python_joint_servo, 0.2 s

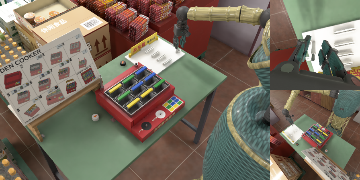R joints 110 71 57 88 -83 -76 -129, 722 -631 90, 0 0 -100, 61 79 0, 34. Torso joints 667. Base. Camera 79 664 1233, 41 -52 -75, -79 -61 0
arm.servo_j([1.914, 1.247, 0.997, 1.533, -1.453, -1.330, -2.248])
arm.gripper.move(0.034)
torso.move(0.667)
base.move(0.000, 0.000, 0.000)

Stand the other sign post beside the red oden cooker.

arm.servo_j([1.913, 1.248, 0.994, 1.535, -1.455, -1.323, -2.246])
